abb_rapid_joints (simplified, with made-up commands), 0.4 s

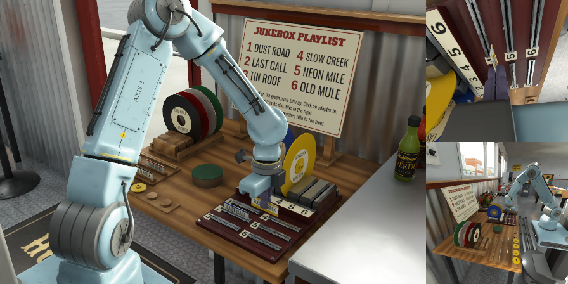R joints -19 34 -40 123 27 41 32, 466 -83 69, -1 -1 -100, -100 0 1, 0. Torso joints 499. Base. Camera -249 -561 647, 67 60 -44, 65 -76 -3
MoveAbsJ [-19.3,34.4,-39.6,123.1,26.9,41.1,32.1], v10, fine, tool0;
g_MoveTo 0.2;
Set_torso [498.7];
Set_base [0.0,0.0,0.0];

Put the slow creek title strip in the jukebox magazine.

MoveAbsJ [-16.1,34.9,-39.4,122.1,26.3,41.5,29.7], v60, fine, tool0;
g_MoveTo 0.0;
Set_base [0.0,-0.1,0.0];
